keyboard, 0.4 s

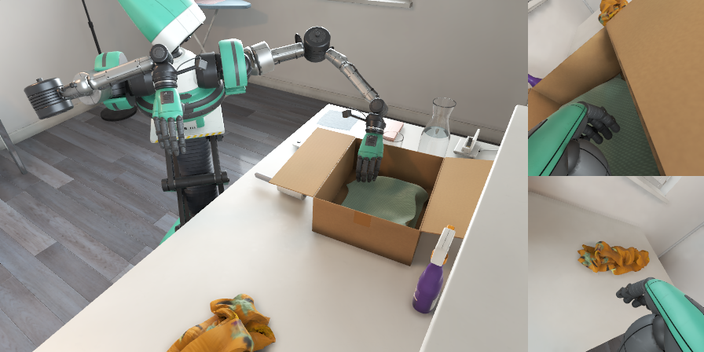R -259 527 882, 0 100 0, 16 0 -99, 96, tips 15 -12 123, 21 106 124, 4 106 125, -13 107 122, -28 104 102. L 296 776 1019, 0 100 -3, 37 2 93, 61, tips 15 -8 124, 21 -85 125, 4 -82 125, -12 -83 121, -28 -88 109. Camera 852, -3 60 80, 100 5 0

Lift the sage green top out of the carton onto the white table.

L> a3 f35 w2 x10 thumb 0 -4 0 index 0 5 0 middle 0 2 0 ring 0 3 0 little 0 1 1
